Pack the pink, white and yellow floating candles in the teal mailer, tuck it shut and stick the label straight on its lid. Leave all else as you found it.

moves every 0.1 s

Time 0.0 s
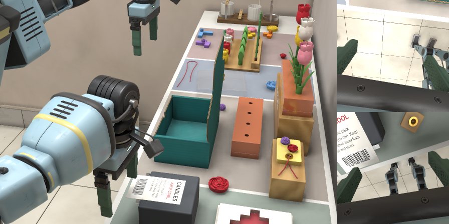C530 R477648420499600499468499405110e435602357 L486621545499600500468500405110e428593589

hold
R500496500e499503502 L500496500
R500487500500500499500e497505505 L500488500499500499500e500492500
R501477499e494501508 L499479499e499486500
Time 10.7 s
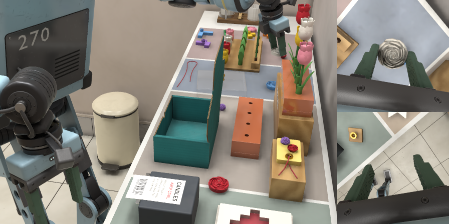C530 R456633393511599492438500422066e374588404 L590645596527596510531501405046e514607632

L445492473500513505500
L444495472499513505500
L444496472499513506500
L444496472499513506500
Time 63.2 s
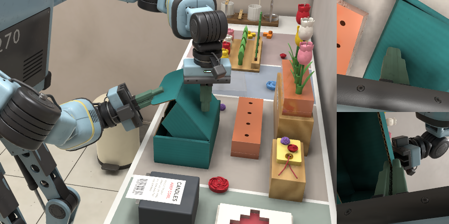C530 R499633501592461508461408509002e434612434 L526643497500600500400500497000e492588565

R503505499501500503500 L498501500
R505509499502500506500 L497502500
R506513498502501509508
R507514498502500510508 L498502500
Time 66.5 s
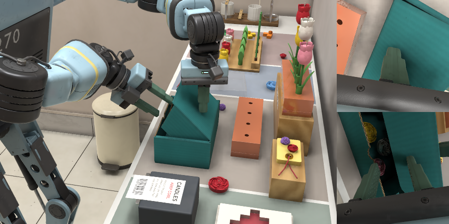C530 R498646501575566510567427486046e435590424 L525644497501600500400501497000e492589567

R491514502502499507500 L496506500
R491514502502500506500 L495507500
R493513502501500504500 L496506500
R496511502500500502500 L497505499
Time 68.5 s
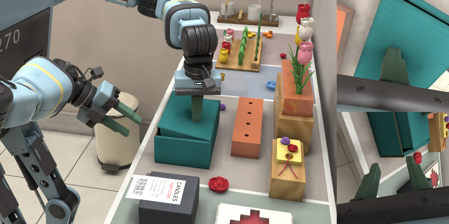C530 R479649480578563502562423486043e421592408 L521652498500600500400500497000e492593568

R494495437493505490494e454494466 L499508499
R494496438494505491500e452495470 L500508499
R494495439494505491495e451495474 L500506499
R494496441494505491500e452496479
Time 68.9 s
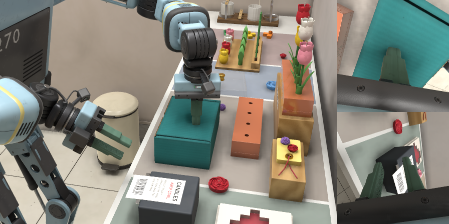C530 R477647454586551491550414489032e400589394 L521654498500600500400500497000e492594568

R494496446494504491500e456496484 L500504500
R495498460496503494500
R498499476498502496500
R500499489
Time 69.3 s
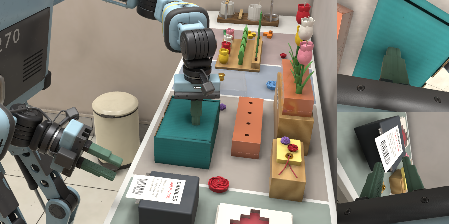C530 R475646436590541484540409492032e385588389 L521654498500600500400500497000e492594568

R500499496499501500497
R500500499499500500497
R501501500500500500500
R500501500
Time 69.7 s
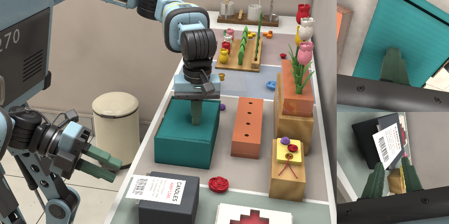C530 R475646435590541483540409493029e385588389 L521654498500600500400500497000e492594568

hold
hold
R501500500
hold
hold
hold
hold
R500501500
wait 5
L500503500
hold
hold
R502505501500500499500
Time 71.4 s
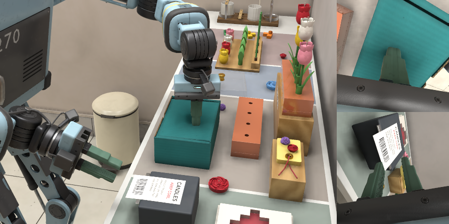C530 R475646436590541483540409493029e385588389 L521655498500600500400500497000e492594568

R504510502499500497500
R507514503499500496500
R510515503499500495500
R513512500
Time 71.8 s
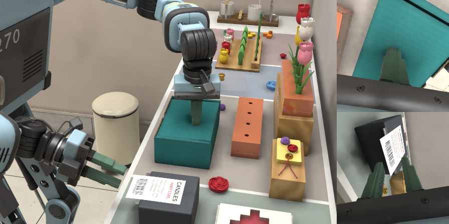C530 R477651437592535483535407494029e389594391 L521655498500600500400500497000e492594568

R514507498
R513503498e511500504
R511503499e510499503
R507501499500500500500e505500502
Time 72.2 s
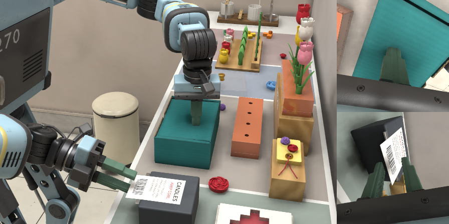C530 R483653436592535483534406494029e393595393 L521655498500600500400500497000e492594568

Re501500500
R500500499
R500501499500500500471
hold
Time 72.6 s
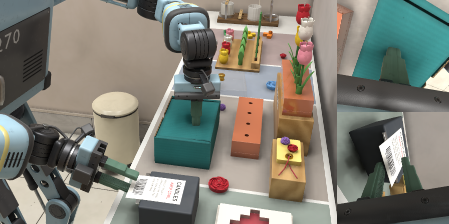C530 R484653436592534483534406494029e393595393 L521655498500600500400500497000e492594568

R500500500
hold
hold
hold
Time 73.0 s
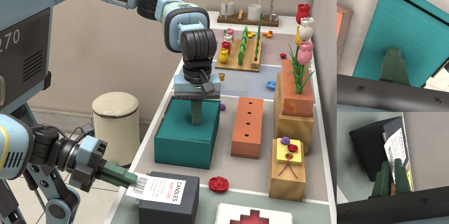C530 R483653436592534483534406494002e393595393 L521655498500600500400500497000e492594568

hold
hold
hold
hold
R501494500 L500495500
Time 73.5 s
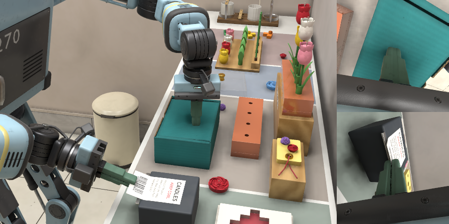C530 R484653436592534483533406494000e393595393 L521655498500600500400500497000e492594568

R502486499 L500488503
R504476499 L502480514498497500500e506489519
R504472499 L502478527497493500500e508489535
R504470500 L504480540496490500500e507493547
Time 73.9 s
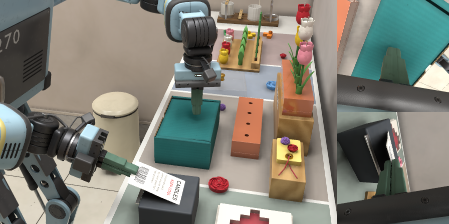C530 R485644435592534483534406494000e392590391 L521647503501600498400501492000e494591576

R504470500 L504483546496488500500e503496554
R504468504 L504484548496488500500e500496554
R505468510 L503485544496489500500e497496549
R509479527500501500500e528491509 L503489533497491500500
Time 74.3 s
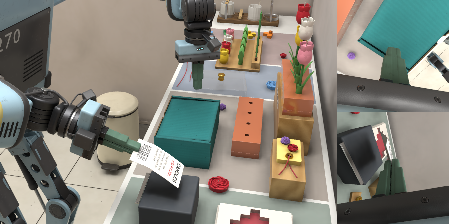C530 R486631437592535483534406494000e392583390 L522640523502600492403500475000e494589599

R514492544e547500519 L502493521498494500500
R517500552e555508526 L502498511
R517501553501501500500e553510531
R516501553e550510535 L500500499500500500500
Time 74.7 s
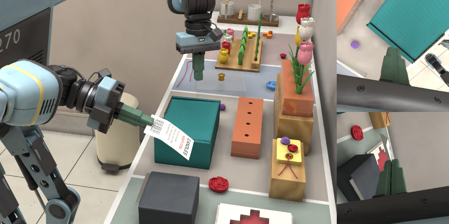C530 R493629458592535482534406494000e413585401 L523638529503599490405500469000e493588606

R516499552e546508538
R515502552e542510541 L499502500
R516500552e538510543
R516500552e534509545
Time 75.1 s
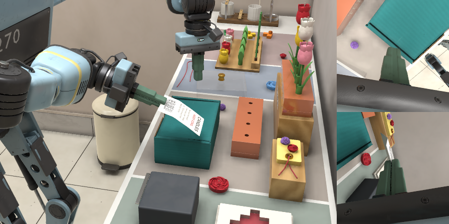C530 R500628480592534481534406494000e432589419 L523638529503599490405500469000e493588605

R515502552e530509547
R515501550501501500500e525509547
R513504546e519509544
R509511531
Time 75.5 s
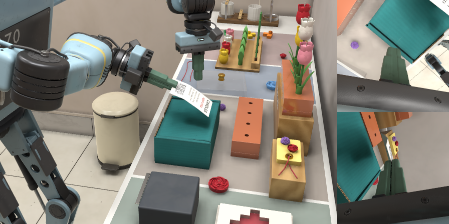C530 R506630502592535481534406493000e443593439 L523638529503599490405500469000e493588605

R504514514
R501511503
hold
hold
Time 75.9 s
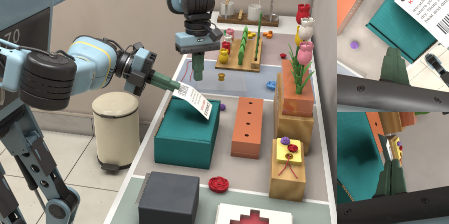C530 R508633505592534481533406493000e444596443 L523638529503599490405500469000e493588605

hold
R499507499
R499513498500499500500 L500500499
R499516498 L499502494
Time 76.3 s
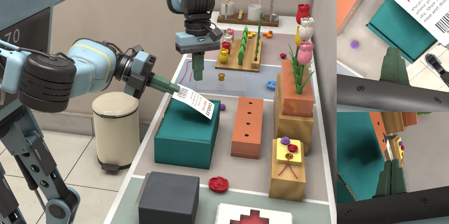C530 R507636505592534481534406493000e443597442 L523638529503599490405500469000e493588605

R499516498 L498505487
R497515500 L496508479
R495514501 L495509473
R494512501 L494510470
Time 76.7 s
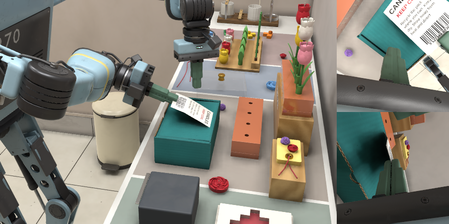C530 R506643505592534482534406493000e443601443 L522641520503599490405500469000e494590598

R494512501e500504502 L494512471
R496514501 L494514474
R498514501 L495516477
R499512500 L496517481
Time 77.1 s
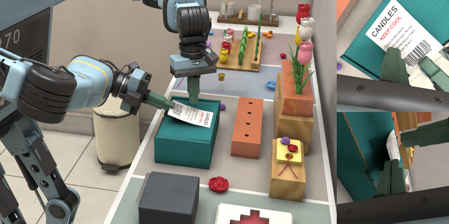C530 R504648505592534482534406493000e442604444 L519647509503599490405500469000e495593587

R499510500 L496517486
R499506500 L498514492
L499511496
R500500500 L500508499
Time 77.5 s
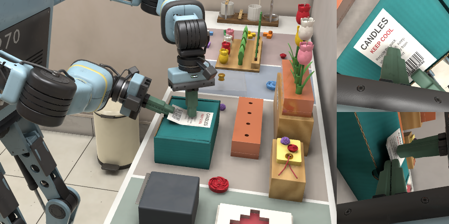C530 R504651505592534482534406493000e442605444 L518653505503599490405500469000e494596583

L500507500
hold
L500504501
hold
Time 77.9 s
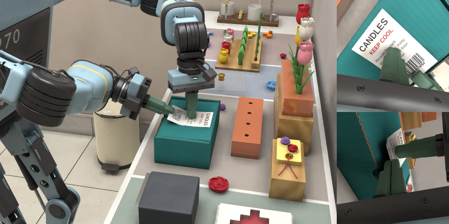C530 R504652505592535482534406493000e442606444 L518654505503599490405500469000e494597583

hold
R500497500500500499510
R499495500500500499509
R493496502
